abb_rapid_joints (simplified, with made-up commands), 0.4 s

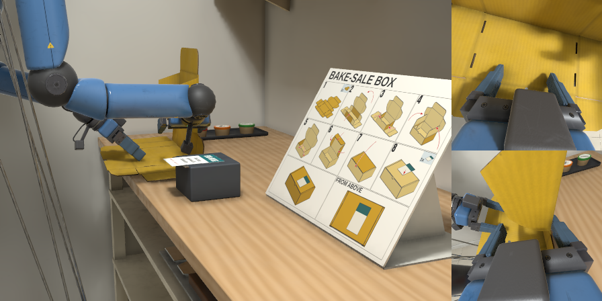R joints 1 -4 90 66 -82 -88, 436 -18 960, 12 91 -40, 99 -15 -4, 94. L joints -38 -32 109 -34 -41 50, 351 106 882, 71 -9 -70, -13 -99 0, 94. Torso joints 805. Base. Camera -78 -1403 1196, 41 89 -20, 91 -42 -1
T_ROB_R: MoveAbsJ [0.8,-3.6,90.4,66.4,-82.3,-87.7], v10, fine, tool0;
T_ROB_R: g_MoveTo 94.0;
T_ROB_L: MoveAbsJ [-38.4,-31.6,109.3,-34.1,-41.4,49.7], v10, fine, tool0;
T_ROB_L: g_MoveTo 93.5;
Set_torso [805.4];
Set_base [0.0,0.0,0.0];

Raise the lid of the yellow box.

T_ROB_R: MoveAbsJ [-1.0,-6.7,96.1,58.6,-82.8,-99.1], v80, fine, tool0;
T_ROB_R: g_MoveTo 93.5;
T_ROB_L: MoveAbsJ [-38.0,-31.0,108.1,-33.2,-41.6,49.0], v20, fine, tool0;
T_ROB_L: g_MoveTo 94.0;
Set_base [-0.2,-0.1,0.0];
